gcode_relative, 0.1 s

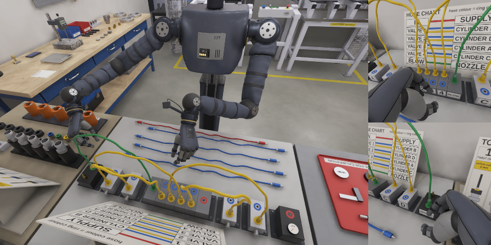R 576 -417 111, 3 55 -84, 100 4 6, 10, tips 15 29 124, 15 65 125, 7 43 74, -10 40 66, -22 39 60. L 579 -58 111, 33 -40 -86, -84 -54 -7, 10, tips 15 -29 124, 15 -65 125, 7 -43 74, -10 -40 66, -22 -39 60. Base. Camera 940 94 674, -69 -20 -70, -24 97 -4

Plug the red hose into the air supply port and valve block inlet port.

T1 G91 G1 X0.0 Y3.3 Z-0.1 A-3.8 B-0.2 C-0.4 S10.2
T2 G91 G1 X-0.1 Y14.1 Z-0.2 A3.4 B1.9 C-1.2 S10.1
